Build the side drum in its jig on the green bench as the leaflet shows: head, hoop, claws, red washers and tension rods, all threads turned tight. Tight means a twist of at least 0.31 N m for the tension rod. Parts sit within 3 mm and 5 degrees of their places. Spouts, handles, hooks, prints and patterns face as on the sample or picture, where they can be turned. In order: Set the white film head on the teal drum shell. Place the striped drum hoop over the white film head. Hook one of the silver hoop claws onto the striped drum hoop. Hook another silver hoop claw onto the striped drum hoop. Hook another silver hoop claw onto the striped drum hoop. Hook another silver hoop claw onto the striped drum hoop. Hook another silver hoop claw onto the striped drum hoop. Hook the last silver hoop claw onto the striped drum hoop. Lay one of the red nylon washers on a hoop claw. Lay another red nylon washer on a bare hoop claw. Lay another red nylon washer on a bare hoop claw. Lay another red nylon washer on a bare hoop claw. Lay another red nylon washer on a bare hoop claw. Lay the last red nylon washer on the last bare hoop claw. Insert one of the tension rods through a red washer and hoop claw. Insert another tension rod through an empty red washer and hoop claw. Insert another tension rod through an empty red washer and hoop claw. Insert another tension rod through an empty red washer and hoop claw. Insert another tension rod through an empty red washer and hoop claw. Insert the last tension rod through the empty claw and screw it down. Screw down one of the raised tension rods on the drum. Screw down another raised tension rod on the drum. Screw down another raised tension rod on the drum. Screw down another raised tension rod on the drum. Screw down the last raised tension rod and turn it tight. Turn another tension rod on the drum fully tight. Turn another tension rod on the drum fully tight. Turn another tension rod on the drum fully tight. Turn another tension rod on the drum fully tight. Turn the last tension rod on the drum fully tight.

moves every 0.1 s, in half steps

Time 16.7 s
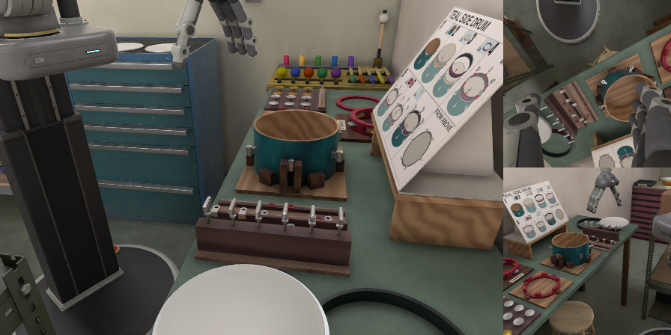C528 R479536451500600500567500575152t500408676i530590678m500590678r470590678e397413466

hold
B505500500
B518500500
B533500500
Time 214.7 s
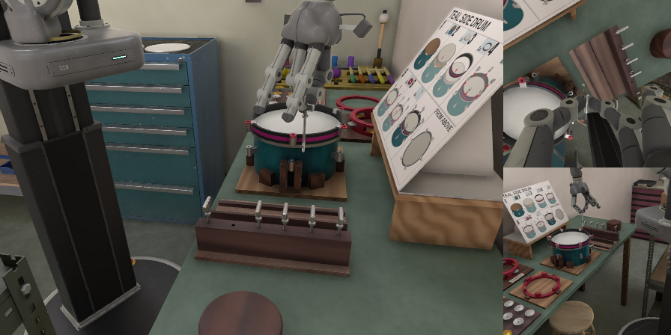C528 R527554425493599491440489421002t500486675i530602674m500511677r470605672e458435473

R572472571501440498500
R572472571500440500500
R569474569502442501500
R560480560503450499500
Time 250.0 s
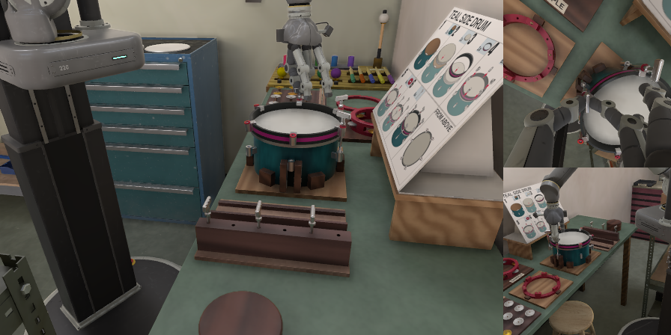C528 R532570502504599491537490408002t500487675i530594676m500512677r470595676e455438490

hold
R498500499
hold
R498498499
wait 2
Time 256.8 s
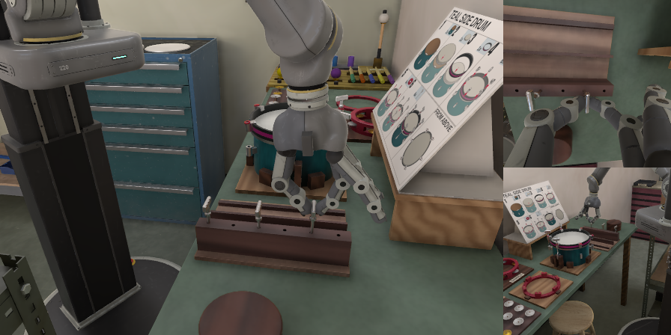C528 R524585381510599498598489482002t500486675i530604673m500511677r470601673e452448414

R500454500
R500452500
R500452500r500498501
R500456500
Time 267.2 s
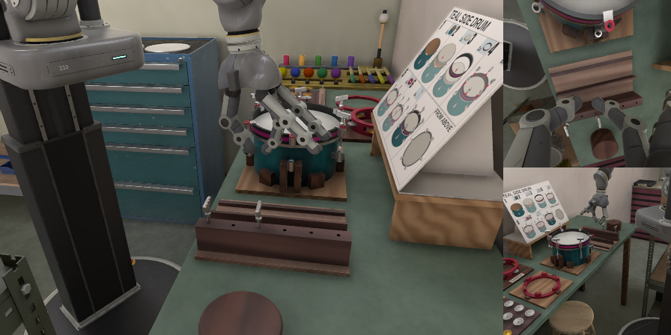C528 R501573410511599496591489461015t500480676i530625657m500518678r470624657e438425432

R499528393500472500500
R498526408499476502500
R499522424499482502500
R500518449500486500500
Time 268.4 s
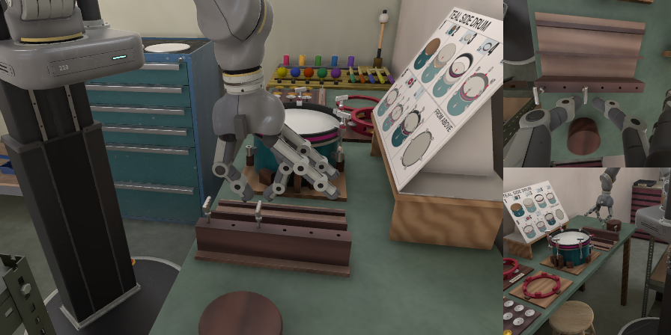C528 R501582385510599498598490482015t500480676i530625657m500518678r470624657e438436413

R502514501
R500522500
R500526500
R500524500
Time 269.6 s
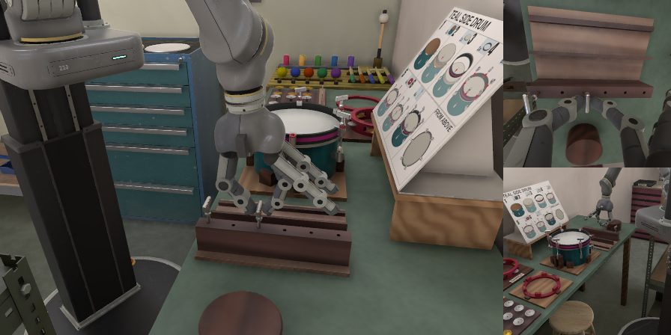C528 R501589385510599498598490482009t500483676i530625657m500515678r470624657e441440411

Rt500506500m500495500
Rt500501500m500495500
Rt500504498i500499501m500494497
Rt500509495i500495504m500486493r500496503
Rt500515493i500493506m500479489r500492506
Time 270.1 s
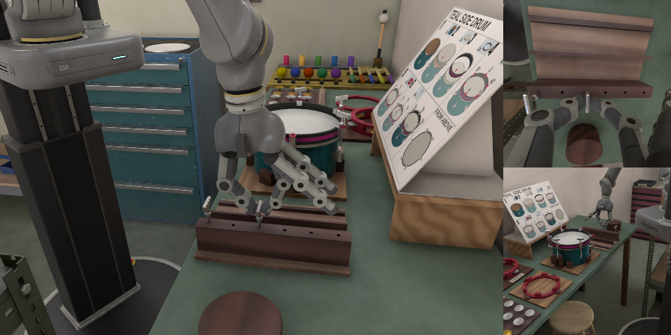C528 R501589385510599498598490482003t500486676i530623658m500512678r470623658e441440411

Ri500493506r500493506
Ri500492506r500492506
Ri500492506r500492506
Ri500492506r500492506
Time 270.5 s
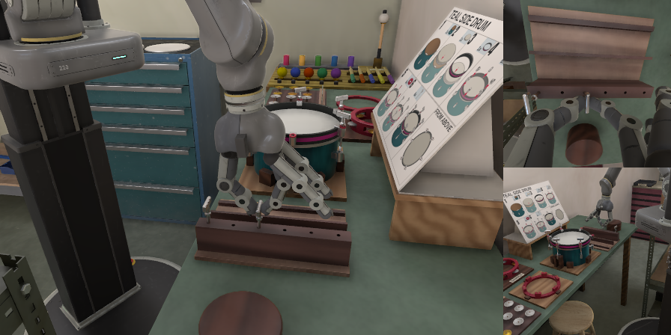C528 R501589385510599498598490482002t500486675i530613666m500511677r470613666e441440411

R500496500i500492505r500492505
R500490500r500492505
R500482500
R500468500i500495503r500493504
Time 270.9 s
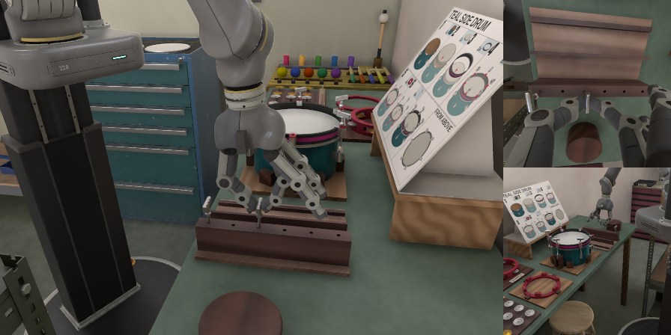C528 R501587385510599498598490482002t500486675i530605671m500511677r470605671e440439412

R499458502i500494503
R499452502
R500452500
R501454498i500496502r500498501
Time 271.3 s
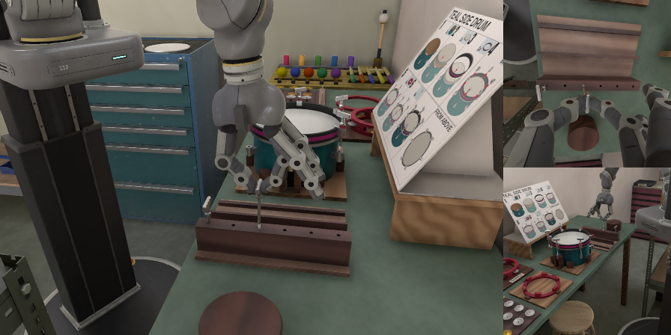C528 R501577385510599498598489482002t500486675i530599674m500511677r470599675e436433415

R500460500
R500472500
R501484498
hold
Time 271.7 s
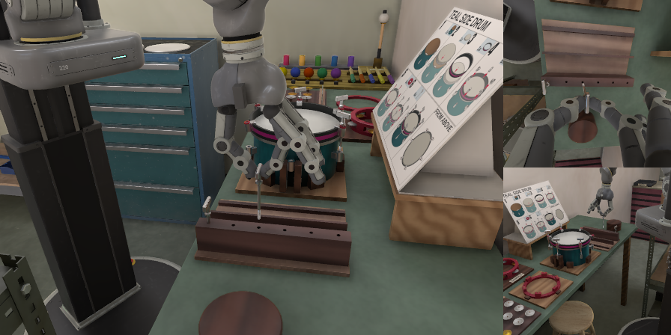C528 R501570385510599498598490482002t500486675i530596676m500511677r470598675e433430417

hold
R499500502
hold
hold
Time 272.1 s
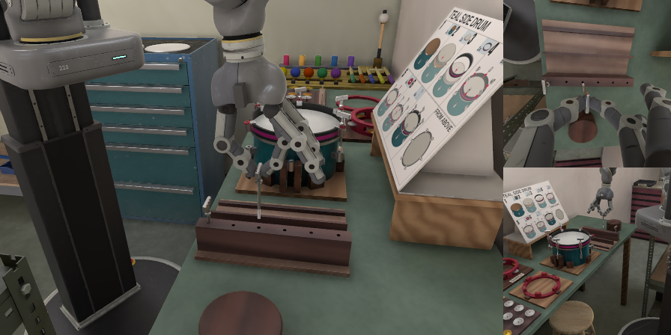C528 R501570385510599498598490482002t500486675i530596676m500511677r470598675e433430417

R499496506500496500500
R497490519500492500500
R497482538500486500500
R497476556500478500500
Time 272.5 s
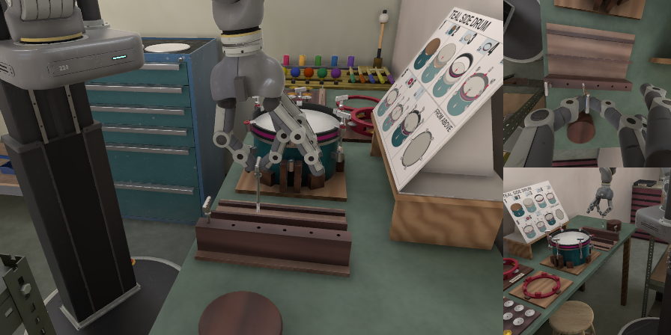C528 R501568390510599499599490488002t500486675i530596676m500511677r470598675e431428419

R493472577500470500500
R493468592500464500500
R492466598500460500500
R492466598502460501500
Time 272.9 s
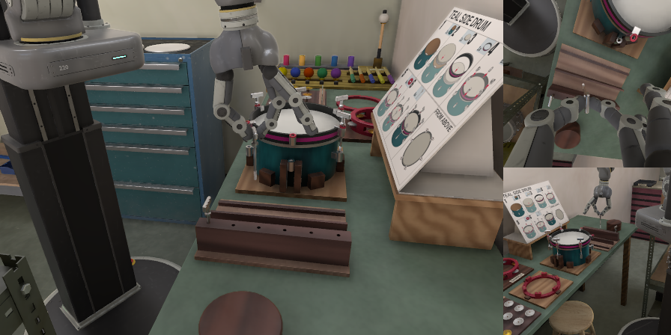C528 R500562406511599500599489511002t500486675i530596676m500511677r470598675e426421428

R492468598502462501500
R494468599502460501500
R494466599502460501500
R494466599502462501500
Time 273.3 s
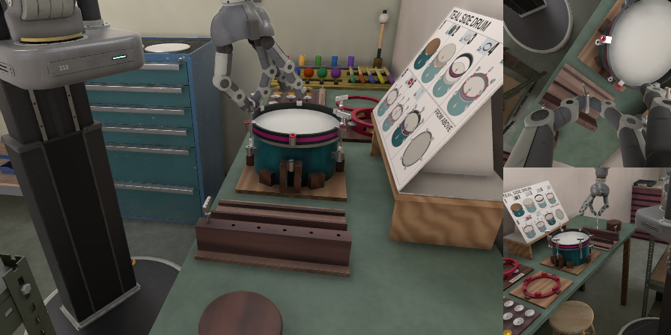C528 R498555429510599504591489541002t500486675i530596676m500511677r470598675e421416437

R494468599502460501500
R492470598502460501500
R494476584502468501500
R497482565502474501500
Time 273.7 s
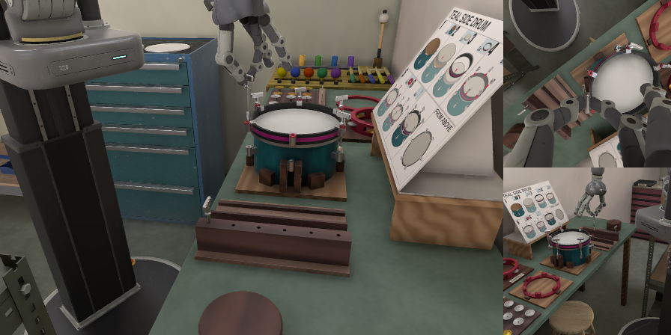C528 R496547453508599507573490567002t500486675i530596676m500511677r470598675e417412445

R499488544502482501500
R499494524500490500500
R499498511
hold
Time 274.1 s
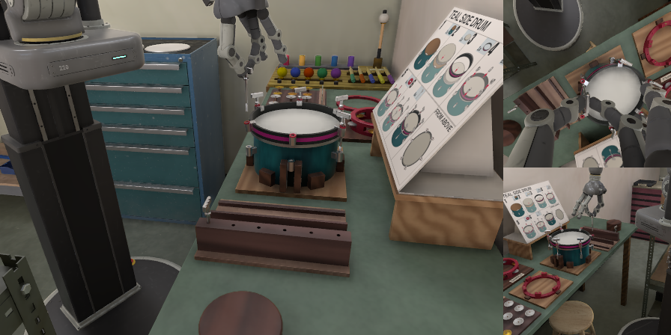C528 R495546459507599507566490574002t500487675i530596676m500511677r470598675e416412446

R500500500502500501500
hold
hold
R499504497
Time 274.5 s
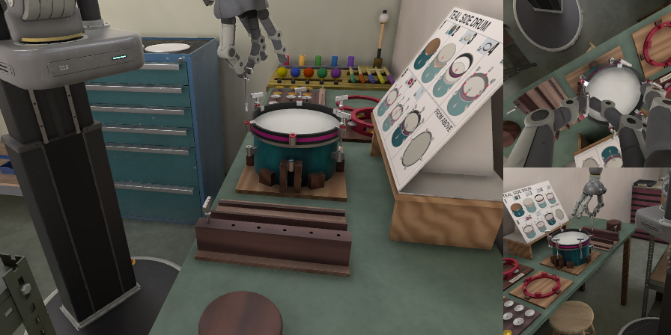C528 R495546460507599508566490574002t500487675i530596676m500511677r470598675e416412446

R500510496
R499516497
R498518499
R500516500
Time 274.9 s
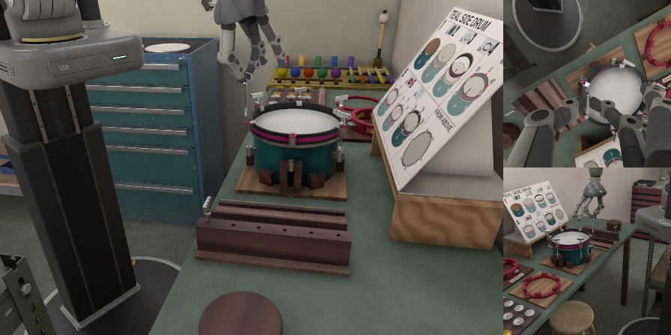C528 R495549459507599508566490574002t500487675i530596676m500511677r470598675e419413445

R500512500
R500508500
R500506500
hold
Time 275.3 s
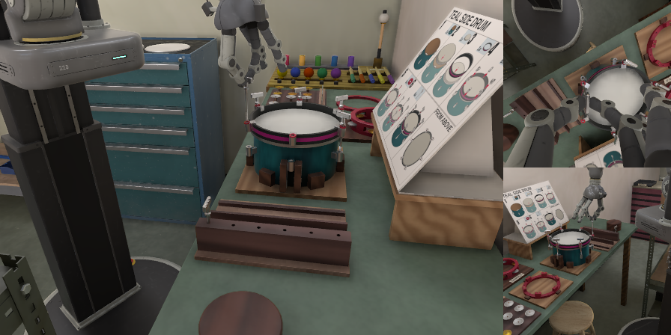C528 R495551459507599508566490574002t500487675i530596676m500511677r470598675e420414444

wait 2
R500498500
R503498499
hold
R503500499
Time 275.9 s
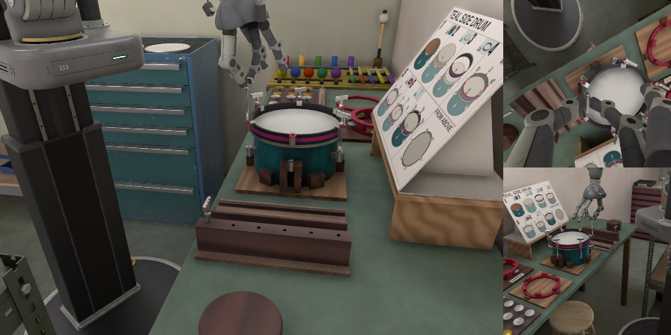C528 R496551459507599508566490574002t500487675i530596676m500511677r470598675e420414443

R502500501
hold
R500504500
R500506500
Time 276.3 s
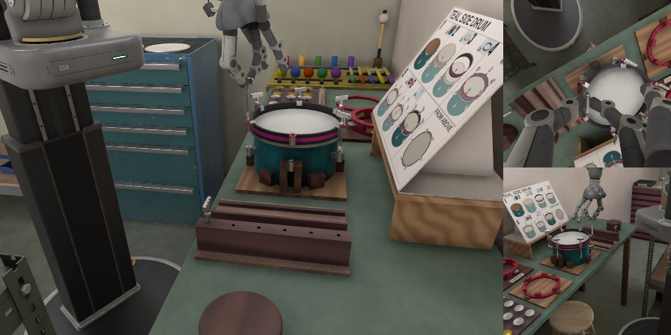C528 R496551459507599508566490574002t500487675i530596676m500511677r470598675e421414443

hold
hold
hold
R500500500
R501504498
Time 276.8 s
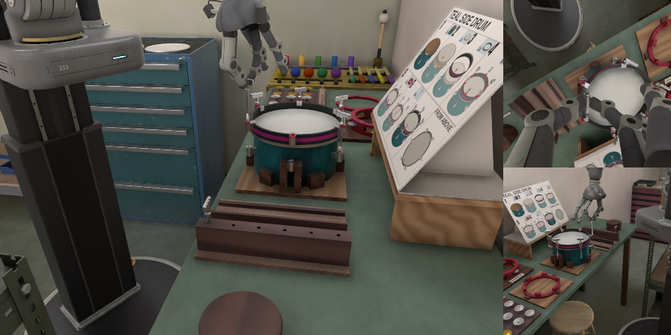C528 R496552459507599508566490574002t500487675i530596676m500511677r470598675e421414443

R500512500
R500520500
R498532499
R498544499
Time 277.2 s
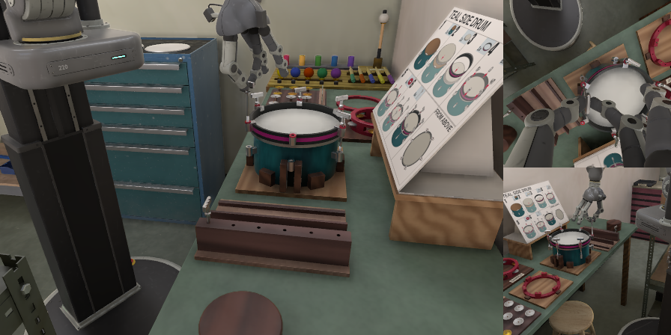C528 R496555459507599508566490574002t500487675i530596676m500512677r470598675e424416442

R502538501
R499530502
R499528502
R500528500
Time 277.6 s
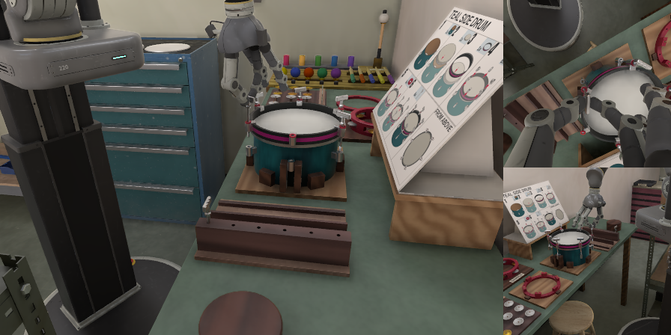C528 R496563459507599508566490574002t500487675i530596676m500512677r470598675e430419439

R501524498
R500516500
R499512502
R499510502498502499500
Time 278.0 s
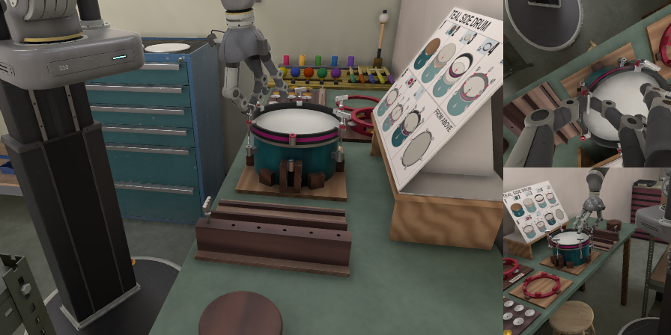C528 R497568459507599508566490574002t500487675i530596676m500512677r470598675e433421439

R500506500500516500500
R500502500501534498500
R498502499500558500500
R499500502500580500500
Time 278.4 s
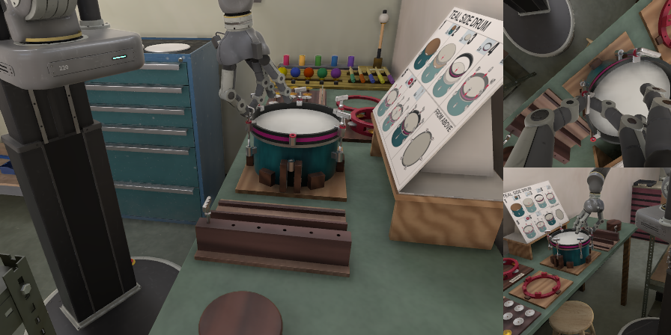C528 R496569459508599507579489560002t500487675i530596676m500512677r470598675e434420443

R501498503498588499500
R499496502500586500500
R499494502500566500500
R500492500500542500500
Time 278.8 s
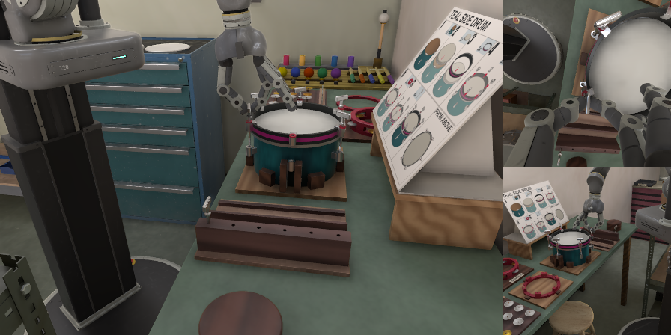C528 R497568460510599500599490496002t500487675i530596676m500512677r470598675e434418453

R500494500500522500500
hold
hold
R500500500499498502500
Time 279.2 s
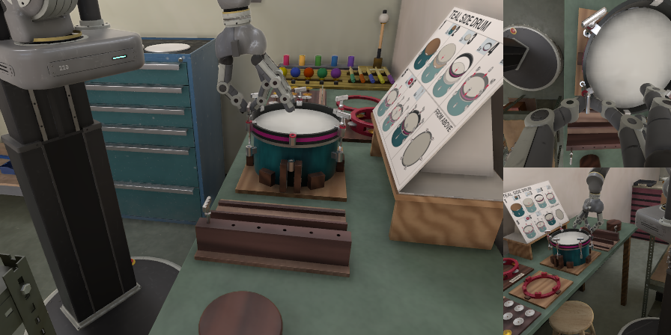C528 R497568459510599499598490486002t500487675i530596676m500512677r470598675e433418455

hold
R500502500499500502500
R498506499
R500510500501500498500
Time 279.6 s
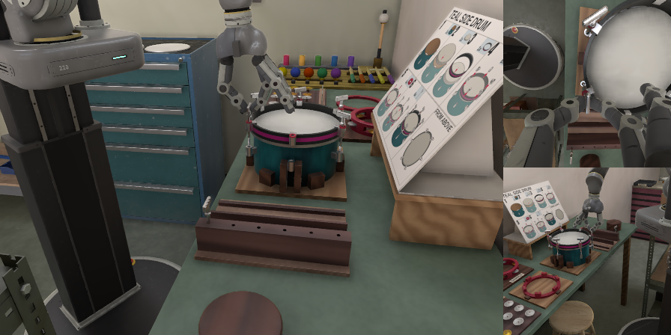C528 R497568459509600498599491486002t500487675i530596676m500512677r470598675e434418455

R500510500501502498500
R498506499501516498500
R500504500501532498500
R502502501498558499500
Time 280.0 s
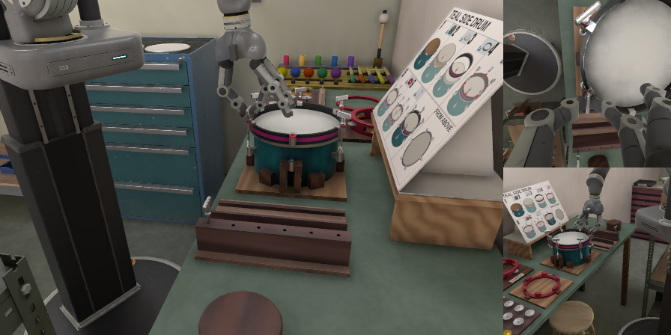C528 R496570459510599498596490474002t500487675i530596676m500512677r470598675e435419456

R500500500498580499500
R502498501500588500500
R503496499500586500500
R503494499498566499500
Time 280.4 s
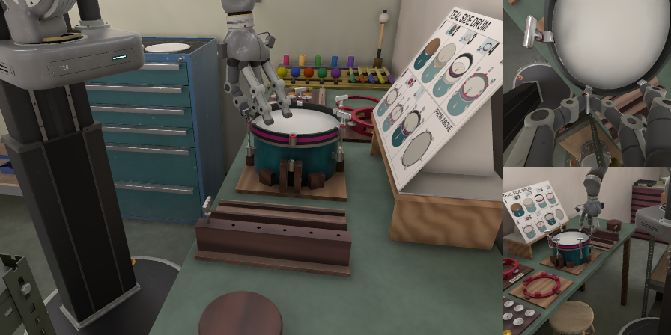C528 R496570460507600493567490427002t500487675i530596676m500512677r470598675e437419465

R500490500498544499500e497500510
R500490500500522500500e496498498
hold
hold
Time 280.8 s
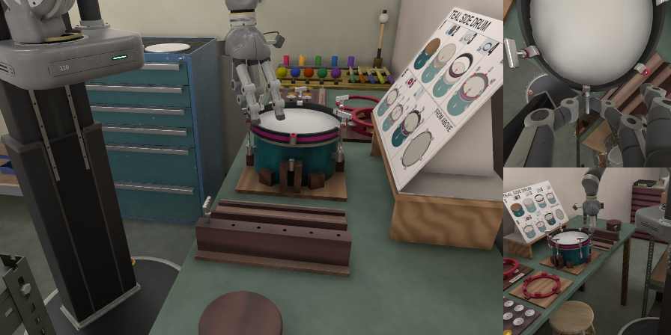C528 R497569460504599491543490410002t500487675i530596676m500512677r470598675e437419467

R498496499
hold
R498500499
hold
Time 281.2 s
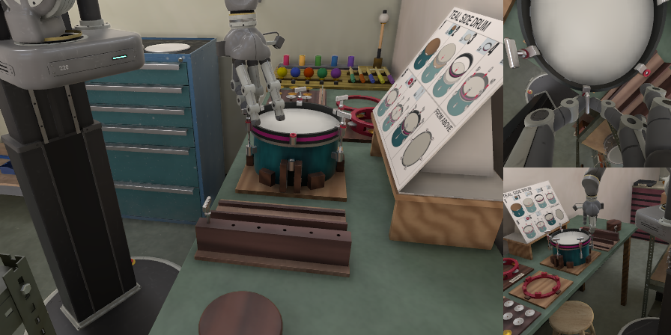C528 R497570460504599491544490411002t500487675i530596676m500512677r470598675e437419467

R500496500
hold
Rt500515493i500499500m500480491r500499500
hold
Rt500511495m500485493
R498496499500502500500t500504499i500501500m500495498r500501500
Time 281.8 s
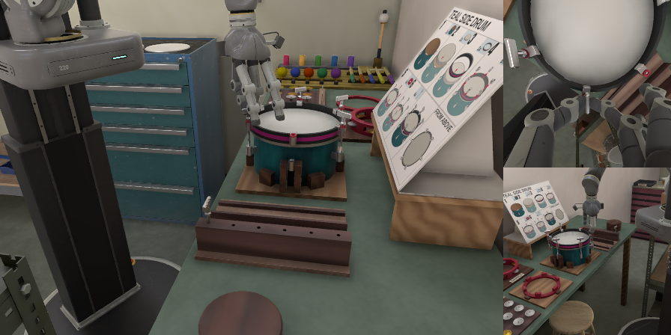C528 R497569460504599491544490411002t500486675i530595676m500512678r470597675e437419467

R499496497498504499500t500499500m500501500
R499496497496508498500t500498500m500502500
R500496500496510498500t500497499m500503499
R498496499496508498500t500497499m500504499
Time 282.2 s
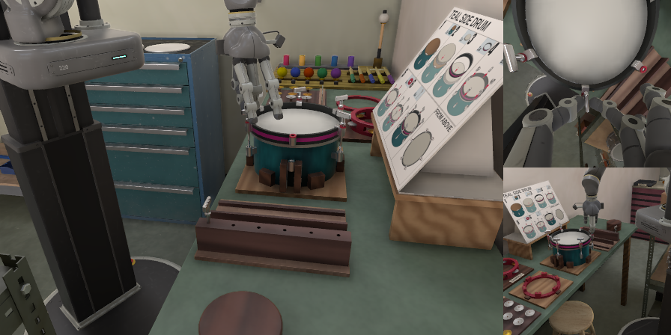C528 R497569459505599488538487408008t500483676i530596676m500514677r470598675e437419468

R499494497496504498500m500503500
R496482494496494498500t500498500
R495470484496482498500i500505497r500505497
R489466468498472499500t500499500i500509495m500501500r500509495
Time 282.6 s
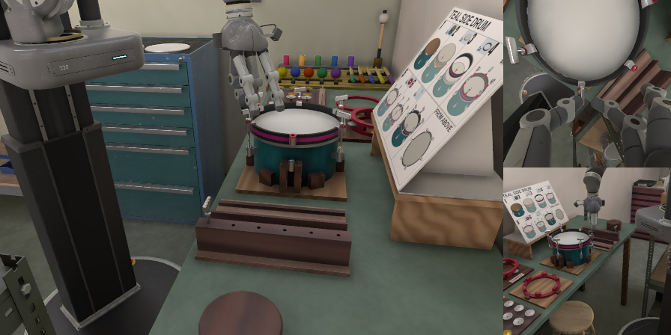C528 R496565458507599486543484411012t500481675i530597676m500517677r470599675e433417468

R484468450502468501500i500516491r500514491
R482482433501466503500t500499500i500516490m500501500r500515490
R478498418501466503500i500515490r500514490
R475516410502466501500i500511491r500512491
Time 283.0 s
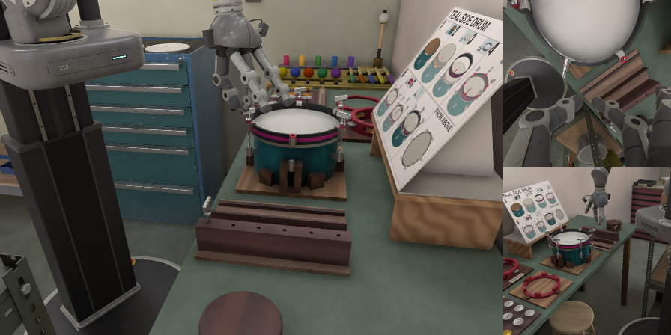C528 R492561441510599489567486427014t500480675i530617663m500518677r470618663e426414460

R473528405502466501500i500509493r500508493
R473532405501466503500r500505496
R475534405501466503500i500503497e516516441
R476534404502466501500e517518444
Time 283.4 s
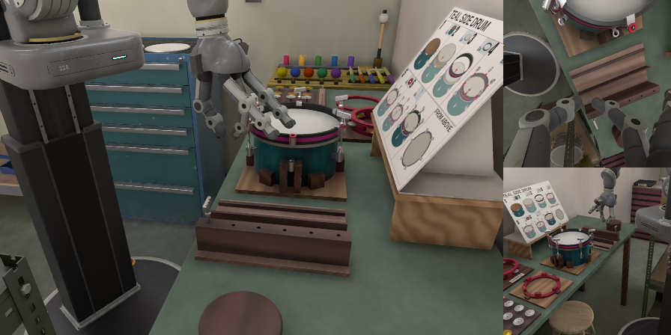C528 R487568422510599493582488445014t500480675i530624658m500518677r470624657e429417447

R473534400500464500500i500501499e517522439
R472534404499464502500e510524429
R474534407499466502500e502528423
R477532420499472502500
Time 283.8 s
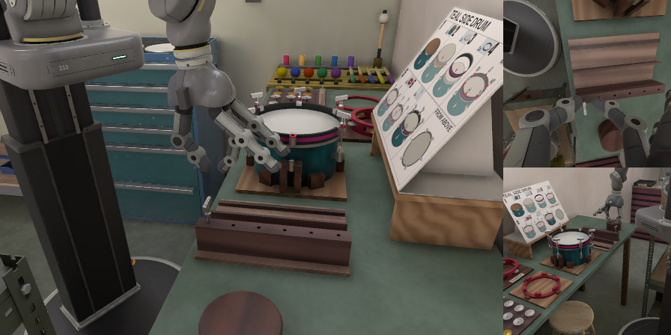C528 R480577398510599497595489471014t500480675i530625657m500518677r470625657e431422431

R483530434500476500500
R489522454500484500500
R491516473500492500500
R496508489500496500500
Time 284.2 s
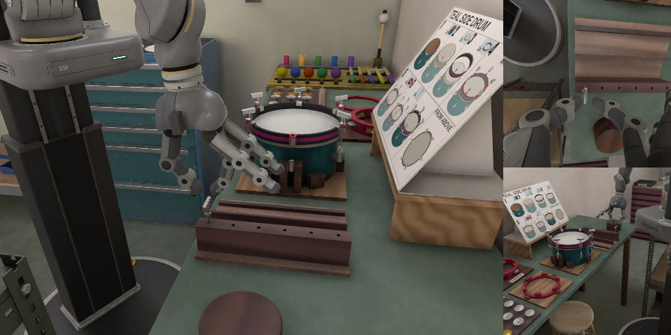C528 R478581390510599499598490481014t500480675i530625657m500518677r470624657e430427420

hold
hold
R500504500
R500508500
R501516498
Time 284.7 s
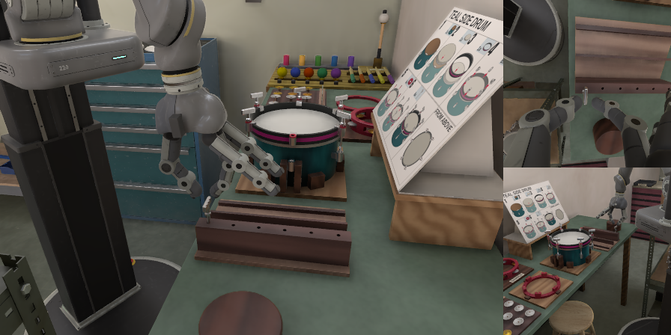C528 R478582390510599499598490482014t500480675i530625657m500518677r470624657e431428419

R501522498
R500524500
R500522500
R500516500
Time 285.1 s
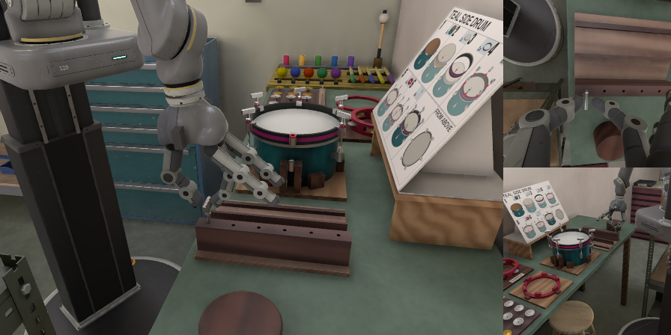C528 R478587389510599499598490482014t500480675i530625657m500518677r470624657e433431416

R499510502
hold
R500500500
Rt500503500m500497500
Rt500504500
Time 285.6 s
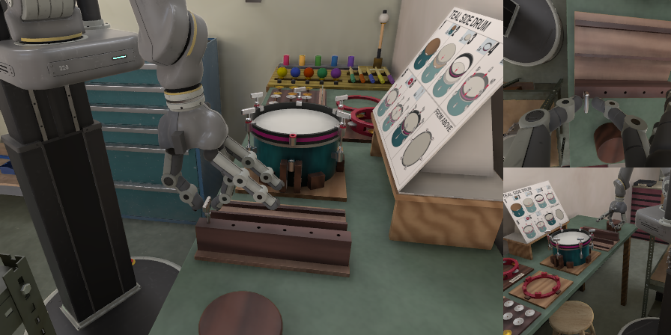C528 R478589389510599499598490482014t500480675i530625657m500517677r470624657e434432416

Rm500496500
Rt500504500m500496500
Rt500504500
Rt500504500m500496500
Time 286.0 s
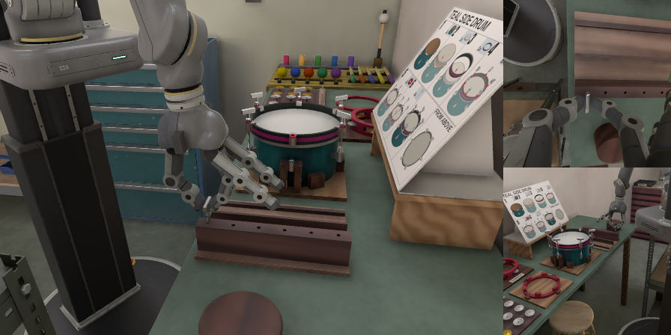C528 R478589389510599499598490482005t500485676i530625657m500513678r470624657e434432416

Rt500502499i500499501m500496498
Rt500506497i500494505m500488495r500497503
Rt500511495i500493506m500481491r500493506
Rt500513494i500492506m500480491r500491507
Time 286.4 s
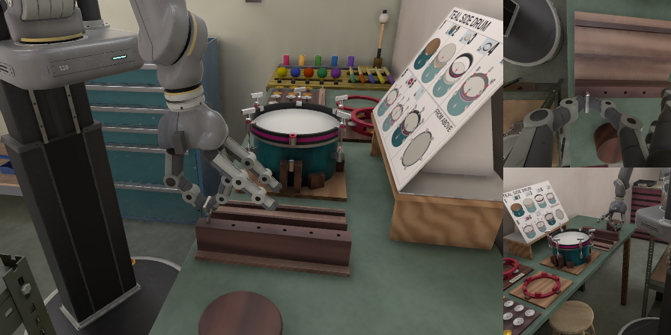C528 R478589389510599499598490482002t500486675i530619662m500511677r470619662e434432416

Rt500513494i500492506r500490508
Ri500492506r500493505
Ri500492505r500497502
Ri500492505r500498501
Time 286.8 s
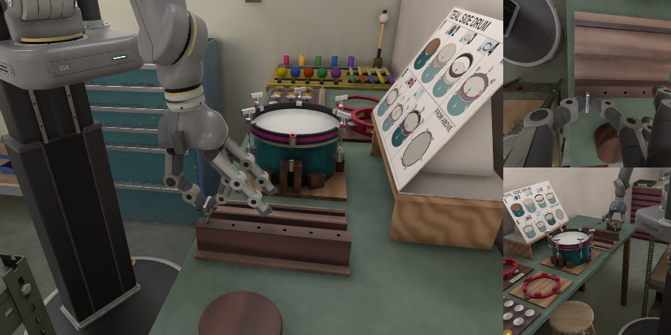C528 R478589389510599499598490482002t500486675i530609669m500511677r470609669e434432416

Ri500492505r500496502
R500494500i500492505r500496503
R500484500i500492505r500494503
R500470500
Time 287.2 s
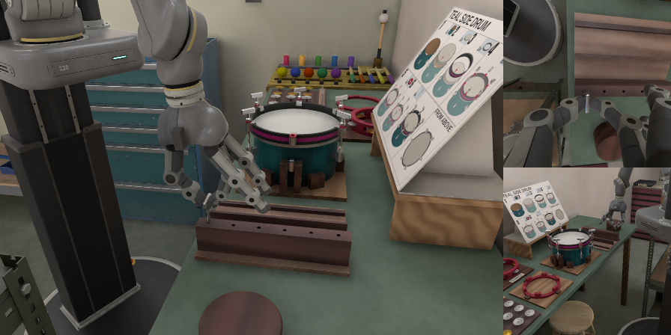C528 R478587389510599499598489482002t500486675i530601674m500511677r470607671e433431417

R500460500i500496502r500501499
R500454500
R499454502
R500454500
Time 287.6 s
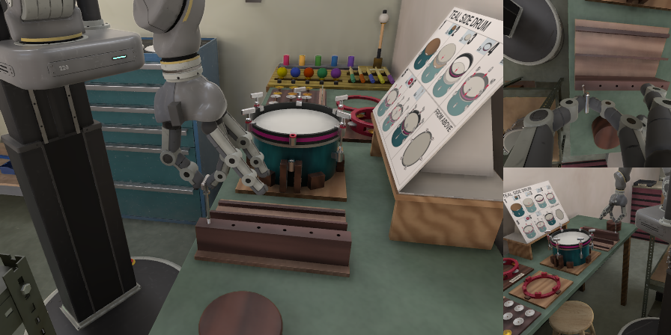C528 R478576390511599498598489482002t500486675i530597676m500511677r470602674e428425422

R500456500i500499500
R500468500
R500482500i500498500
R500492500
